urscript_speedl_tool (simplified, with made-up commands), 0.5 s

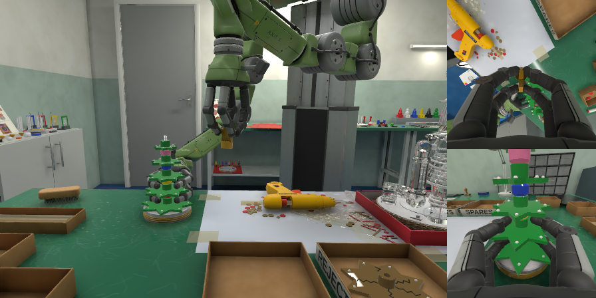R -132 219 619, 4 6 -100, -100 0 -4, 30, tips 18 -23 146, 18 23 146, -18 22 147, -18 -23 147. L 8 63 574, -1 100 -1, -63 -1 -78, 3, tips 19 9 146, 18 -10 146, -18 -10 146, -18 9 146. Base. Camera 270, 0 18 98, 100 -1 0

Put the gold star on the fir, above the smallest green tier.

right: speedl(in_tool([0.000, 0.000, 0.000, 0.00, 0.00, 0.00]), a=5)
right: rq_move(194)
right: set_thumb([0.000, 0.000, 0.000])
right: set_index([0.000, 0.000, 0.000])
right: set_middle([0.000, 0.002, -0.002])
right: set_ring([0.000, 0.000, 0.000])
left: speedl(in_tool([-0.074, 0.038, -0.081, 0.00, 0.00, -0.89]), a=5)
left: rq_move(254)
left: set_thumb([0.000, 0.000, 0.000])
left: set_index([0.000, 0.000, 0.000])
left: set_middle([0.000, 0.000, 0.000])
left: set_ring([0.000, 0.000, 0.000])
set_base([0.000, 0.000, 0.000])
